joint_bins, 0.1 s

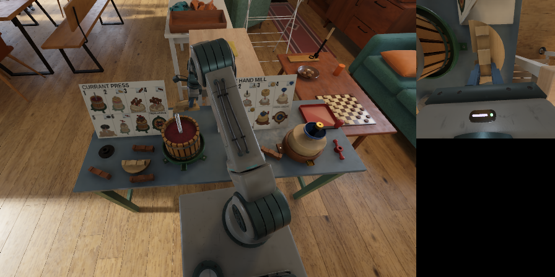R joints -14 54 -8 77 24 50 83, 672 137 149, 0 20 -98, 100 0 0, 24. Torso joints 540. Base. Head -8 57. Camera -6 140 819, 54 -8 -84, -15 -99 0

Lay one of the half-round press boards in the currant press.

125 117 127 138 127 129 130 1 128 128 128 128 128 128
